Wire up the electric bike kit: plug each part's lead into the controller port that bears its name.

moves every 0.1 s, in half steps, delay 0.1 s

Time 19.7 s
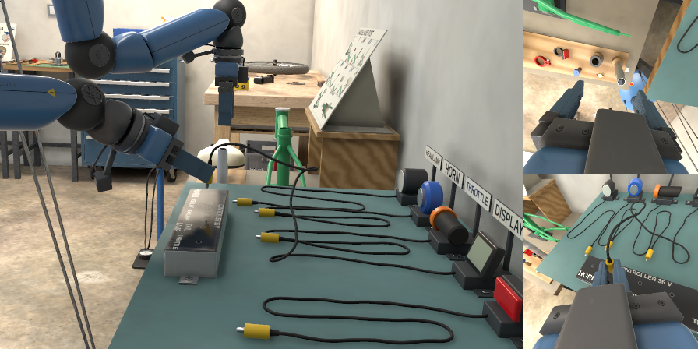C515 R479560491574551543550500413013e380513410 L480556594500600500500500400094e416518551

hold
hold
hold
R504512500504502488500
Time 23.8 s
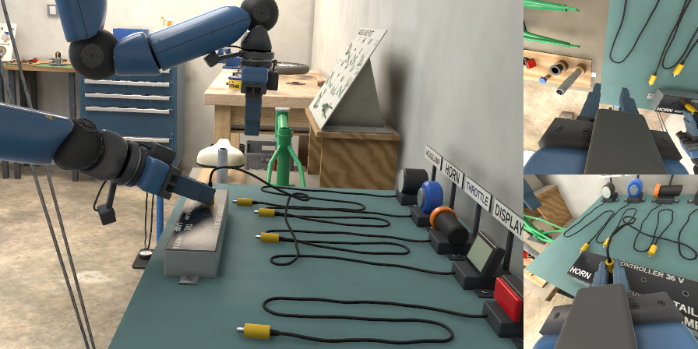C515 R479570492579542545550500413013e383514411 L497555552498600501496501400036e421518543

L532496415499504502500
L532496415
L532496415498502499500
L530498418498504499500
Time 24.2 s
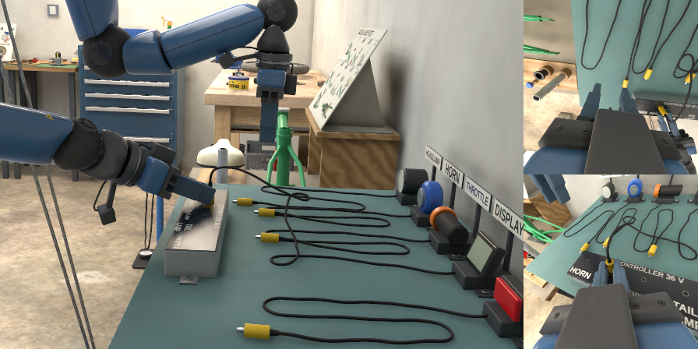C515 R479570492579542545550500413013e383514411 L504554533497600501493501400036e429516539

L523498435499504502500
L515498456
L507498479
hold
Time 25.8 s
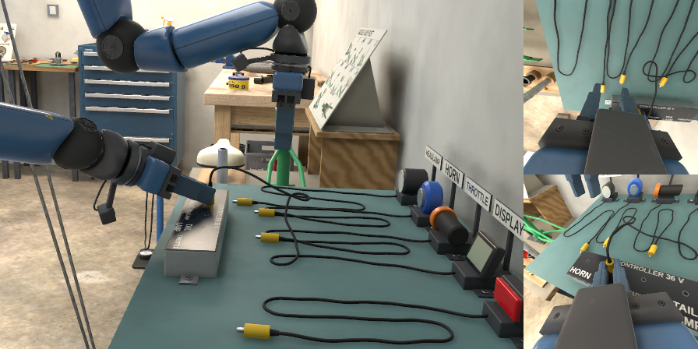C515 R479570492579543545549500413013e383514411 L510554518497600500491500400036e436513534

R500500500
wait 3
R500500500500500500523
hold
hold
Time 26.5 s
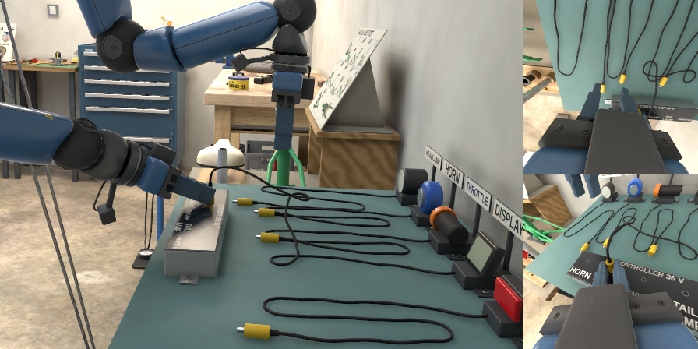C515 R479570492579543545550500413013e383514411 L510554518497600500491500400036e436513534

hold
hold
hold
hold
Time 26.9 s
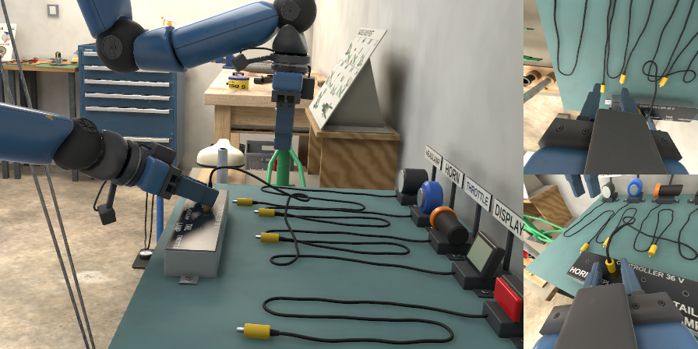C515 R479570492579543545550500413036e383514411 L510554518497600500491500400036e436513534

R491488495499500502500
R481472490497500505500
R476456485494500511500
R474442484491500518500
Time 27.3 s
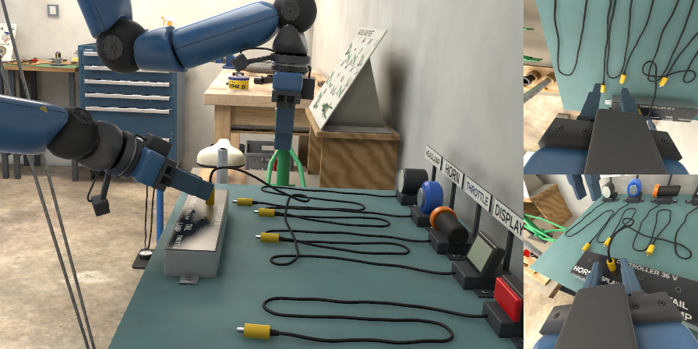C515 R477567491578545544550500413036e381513409 L510554518497600500491500400036e436513534

R474434486488500523500
R484436487486504526500
R498444487484506530500
R516458488484512530500
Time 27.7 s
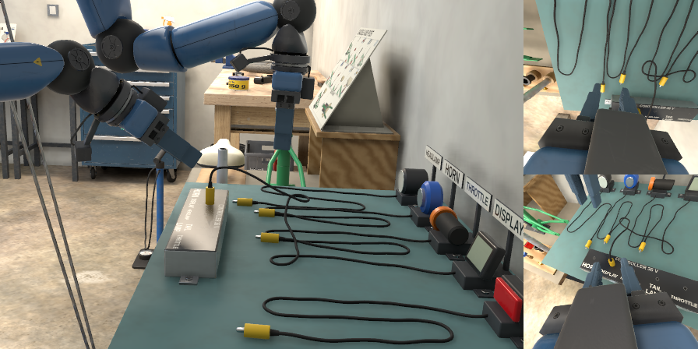C515 R472552487568563537548500412036e378511406 L510553518497600500491500400036e436513534

R529472488486516531500
R536484488487520529500
R540490485488522527500
R544496485489522528500
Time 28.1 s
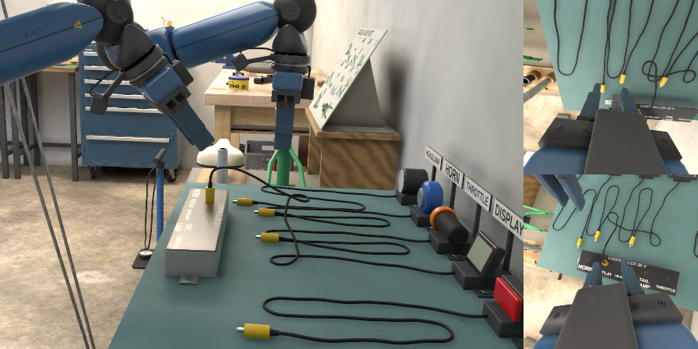C515 R477546484557579524539500408036e386516418 L510554518497600500491500400036e436513534

R546498486492522528500
R545500488492524528500
R545504488492524528500
R545508488494522528500
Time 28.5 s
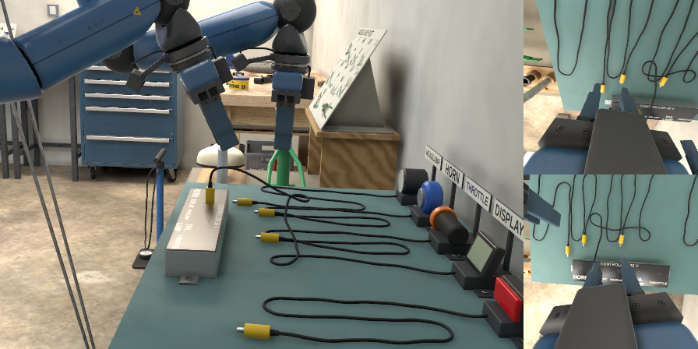C515 R488546481539592508520500402036e401519432 L510553518497600500491500400036e436513534

R542510489496520529500
R540514489497520530500
R537518490499520531500
R536524492499516531500
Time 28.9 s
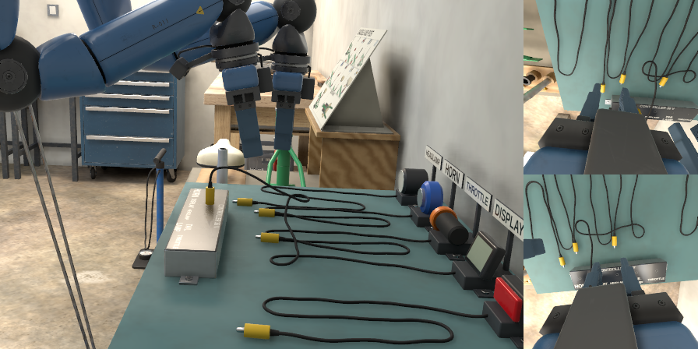C515 R498549479517598501504500400036e419518442 L510554518497600500491500400036e436513534

R533530493501514532500
R529536493501512532500
R526542494503510533500
R522548493502508535500
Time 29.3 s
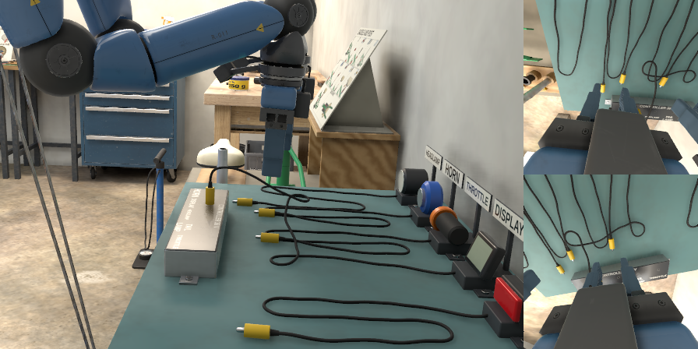C515 R505557477492600501493500400036e435513447 L510554518497600500491500400036e436513534

R517550493503506533500
R512542495504504527500
R505530496502502517500
R501514498500500509500
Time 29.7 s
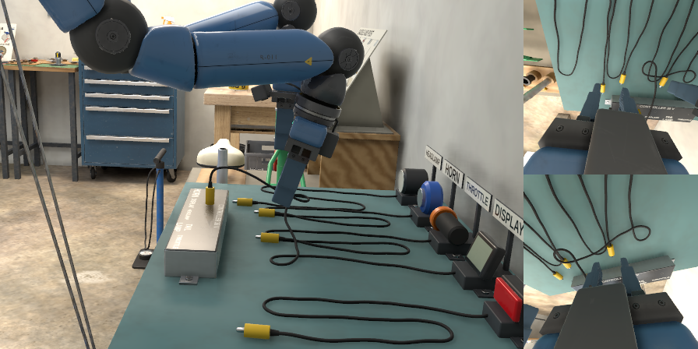C515 R509566476469595504489500401036e450505449 L510554518497600500491500400036e436513534

hold
hold
R498500499501500498500
hold
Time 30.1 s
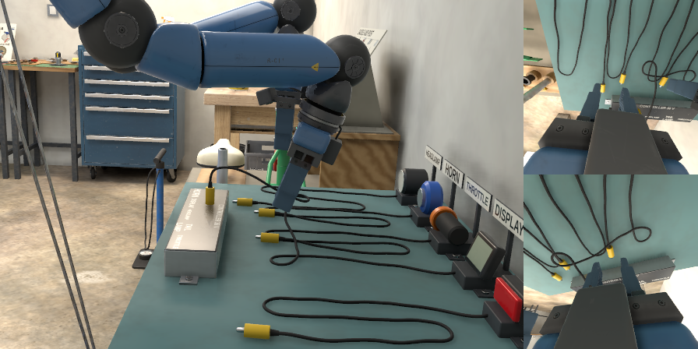C515 R509567476466594503489500401036e453503450 L510554518497600500491500400036e436513534

hold
R490512502500500504488
R483526502502500510500
R483534502501500512500 L500500500
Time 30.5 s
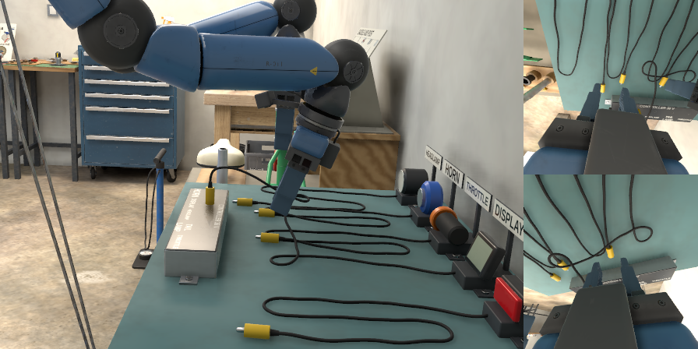C515 R507570476465593504489500401036e452504449 L510554518497600500491500400036e436513534

R488538501502500510500 L503500499
R495540502501500507500
R500540500
R502526501
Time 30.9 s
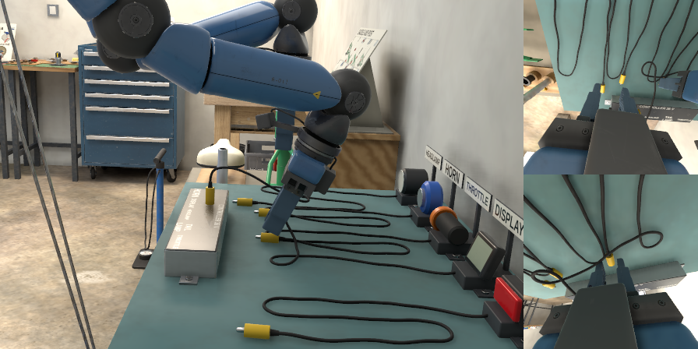C515 R505578476458591504489500401024e457500451 L510554518497600500491500400036e436513534

R500510500
hold
R498500499 L498498499
R498500499502500501476
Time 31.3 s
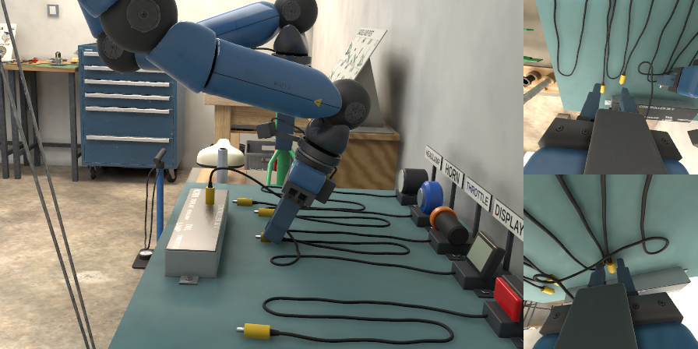C515 R505581476458591504489500401024e459499451 L510554518497600500491500400036e436513534

hold
hold
hold
hold
